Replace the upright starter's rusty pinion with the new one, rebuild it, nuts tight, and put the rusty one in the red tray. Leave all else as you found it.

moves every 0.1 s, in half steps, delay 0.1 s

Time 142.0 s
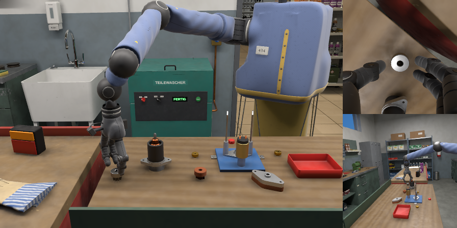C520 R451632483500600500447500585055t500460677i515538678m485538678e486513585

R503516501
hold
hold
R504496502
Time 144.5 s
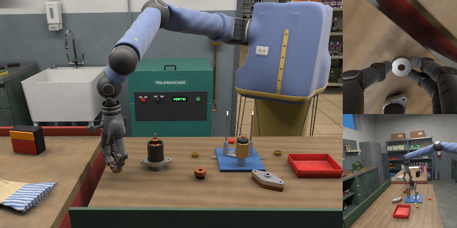C520 R451628483500600500447500585030t500474676i515527678m485527678e486511586

R524394508
R539398512
R554404516
R567414520
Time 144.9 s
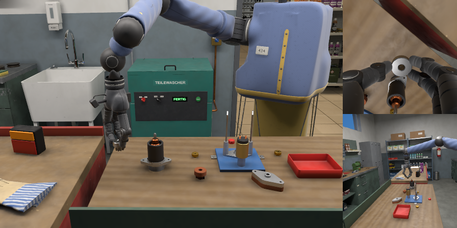C520 R455608484500600499447500585030t500474676i515527678m485527678e487498590

R578422522
R587430526
R593438527
R594444528e513446523
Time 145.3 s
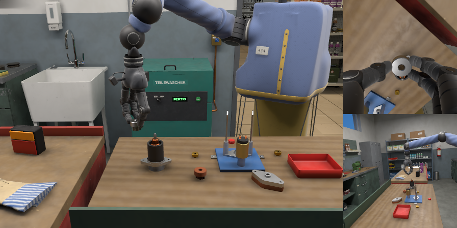C520 R470592488499600499447500585030t500474676i515527678m485527678e486486598

R597450529e518444519
R601454528e512458518
R601460528e506474516
R603466527e516464513
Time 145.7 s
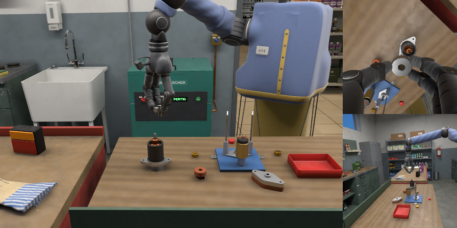C520 R489582495499600499448500585030t500474676i515527678m485527678e488474605

R605470531e525452512
R608472531e520462508
R609476530e512478504
R607484529e509490499
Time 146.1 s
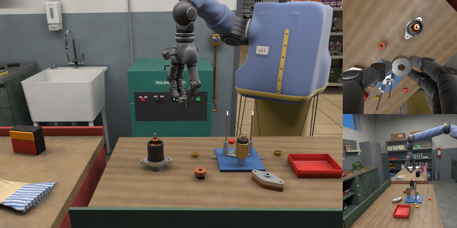C520 R513575502499600499448500585030t500474676i515527678m485527678e491465609

R605490531e509494496
R608494531e509496492
R609500530e510500486
R609508530e511504481
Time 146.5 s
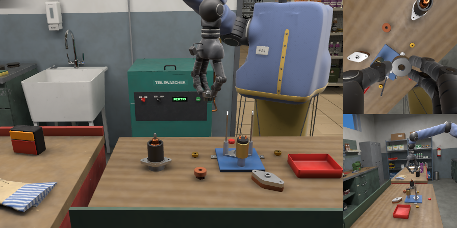C520 R531573508499600499448500585030t500474676i515527678m485527678e494462609

R607520529e510510476
R598530528e510516472
R583548523e505526465
R568562519e500538461
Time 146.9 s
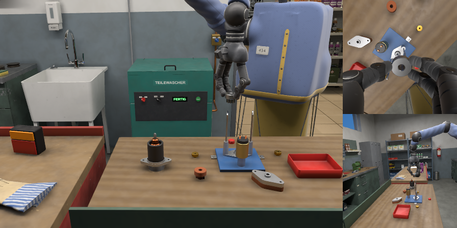C520 R552577514499600499448500585030t500474676i515527678m485527678e497462605

R539574512e493546464
R518584505e488554467
R506586501e485556471
R503584501e487556473
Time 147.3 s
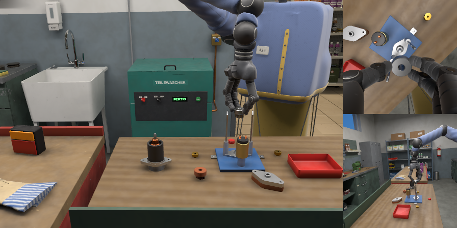C520 R562596517500600500447500585030t500474676i515527678m485527678e496471597

R503576501e488552475
R503568501e482562476
R503554501e482558481
R503538501
